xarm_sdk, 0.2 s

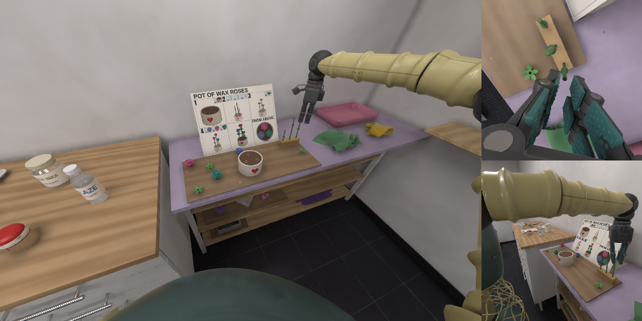R 900 -103 161, -1 1 -100, 99 -14 -1, 17. Camera 131 20 528, 72 18 -67, 25 -97 0
arm.set_servo_cartesian([900.4, -103.2, 161.0, -179.4, -0.2, 81.9])
arm.set_gripper_position(127)

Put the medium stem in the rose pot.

arm.set_servo_cartesian([899.8, -103.2, 141.1, -179.4, -0.2, 81.9])
